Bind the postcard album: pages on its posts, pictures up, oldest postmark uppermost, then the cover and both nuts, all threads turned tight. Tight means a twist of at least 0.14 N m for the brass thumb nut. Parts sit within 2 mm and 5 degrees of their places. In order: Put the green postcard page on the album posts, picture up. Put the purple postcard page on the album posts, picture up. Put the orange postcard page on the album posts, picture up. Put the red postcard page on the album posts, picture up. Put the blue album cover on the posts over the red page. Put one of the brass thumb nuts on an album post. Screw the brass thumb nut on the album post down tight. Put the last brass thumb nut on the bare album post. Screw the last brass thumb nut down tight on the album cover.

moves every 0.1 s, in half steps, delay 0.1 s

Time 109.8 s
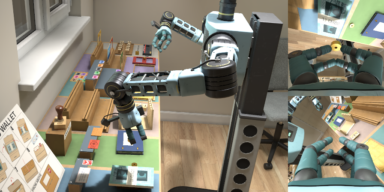C525 R528626676482545413438564546014t518485631i519515631m481515631r481485631e606627703 L503654496532594511476497597016t519516608i519484608m481494607r481505607e556584466

L499524558500510500500e479570512
L497514546500508500500e483550510
Le489528507
L501502512
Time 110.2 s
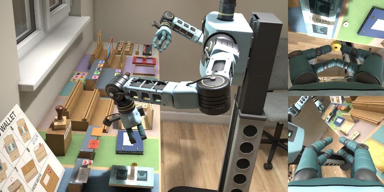C525 R528626676482545413438564546014t518485631i519515631m481515631r481485631e606627703 L504659506534594509481497598016t519516608i519484608m481494607r481505607e553596468

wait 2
L502500500
hold
R500500496t500505500i500495500m500496500r500505500 L502502504
R498506480502496504500 L498508516500494500500
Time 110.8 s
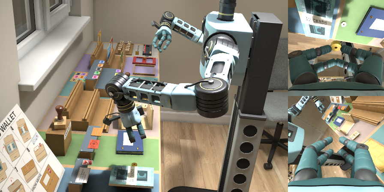C525 R528626676482545413438564546014t518485631i519515631m481515631r481485631e606627703 L504660508534594509481497598016t519516608i519484608m481494607r481505607e553598468

R493514455503492508500t500505500i500495500m500496500r500506500 L496518534500486500500
R486526426507486513500t500505500i500495500m500496500r500506500 L490532553498478502500
R479534403508482515500t500505500i500495500m500496500r500506500 L486542571498470502500
R476540389510480519500t500505500i500495500m500496500 L484550585498464504500
